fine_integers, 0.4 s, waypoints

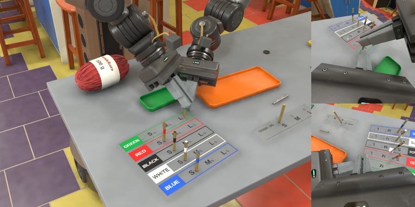R 675 -93 60, 55 38 -74, 57 -82 0, 5. L 655 -78 27, 60 -64 -49, -73 -68 0, 0. Camera 1177 -438 525, -70 37 -62, 47 88 -1
67534,-9347,6016,-26191,-8273,-10075,512,65522,-7822,2652,22106,-9581,12945,0

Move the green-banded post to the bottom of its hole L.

67664,-9432,5855,-26239,-8184,-10033,2012,65535,-7763,2053,22235,-9592,12798,0
